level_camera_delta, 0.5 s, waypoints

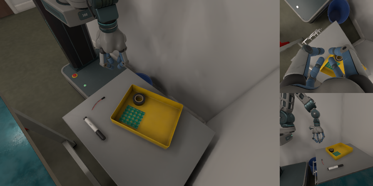R -95 411 408, 0 100 1, 80 0 -60, 25, tips 0 -21 156, 23 0 156, 0 23 156, -23 0 156. Camera 574, 2 85 53, 100 -2 0

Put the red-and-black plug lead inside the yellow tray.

R456537454499566501503t500498500i501500501m500501501r499500501
